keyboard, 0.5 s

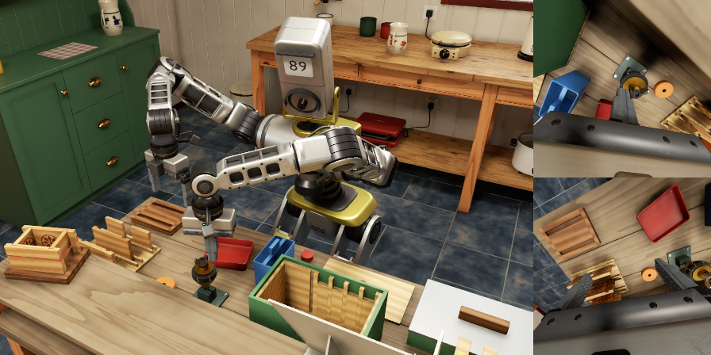R -265 696 1061, 0 100 0, 79 0 -61, 110. L -142 740 866, 0 100 0, -99 0 12, 0. Base. Camera 1687, -1 52 85, 100 2 0

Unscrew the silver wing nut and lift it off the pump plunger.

L> a48 r1 s15 q5
